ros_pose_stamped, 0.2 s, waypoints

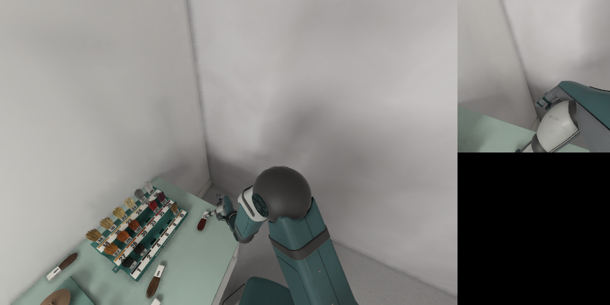R 318 462 38, -13 82 -56, 99 16 0, 69, tips 15 -12 123, 15 101 125, 7 43 74. Base. Head 28 42. Camera 14 213 727, 66 35 -67, 47 -88 0
pose: {position: {x: 0.3183, y: 0.4624, z: 0.0380}, orientation: {x: -0.572, y: -0.673, z: -0.305, w: 0.356}}
gripper: {position: 0.0693}
thumb: {thumb_x: 0.0154, thumb_y: -0.0119, thumb_z: 0.1231}
index: {index_x: 0.0154, index_y: 0.1015, index_z: 0.1251}
middle: {middle_x: 0.0067, middle_y: 0.0435, middle_z: 0.0741}
base: {forward: 0.0000, left: 0.0000, turn_left: 0.000}
head: {pan: 0.490, tilt: 0.732}

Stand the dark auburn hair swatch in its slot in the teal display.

pose: {position: {x: 0.3120, y: 0.4629, z: 0.0387}, orientation: {x: -0.552, y: -0.715, z: -0.291, w: 0.316}}
gripper: {position: 0.0571}
thumb: {thumb_x: 0.0154, thumb_y: -0.0009, thumb_z: 0.1242}
index: {index_x: 0.0154, index_y: 0.0905, index_z: 0.1251}
middle: {middle_x: 0.0067, middle_y: 0.0435, middle_z: 0.0734}
